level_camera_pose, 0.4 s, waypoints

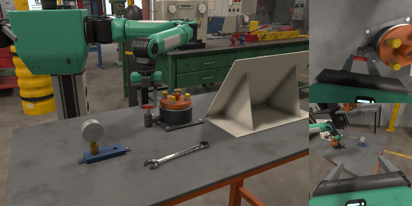R -544 90 903, 75 53 -40, -50 4 -87, 110. L -33 335 901, 1 100 0, 100 -1 -1, 43. Base. Camera 426, -1 35 94, 100 2 0
R364523476575553460450504413110 L492584475501600500600499499043 B500500500

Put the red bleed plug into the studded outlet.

L492584475501600499596499472054
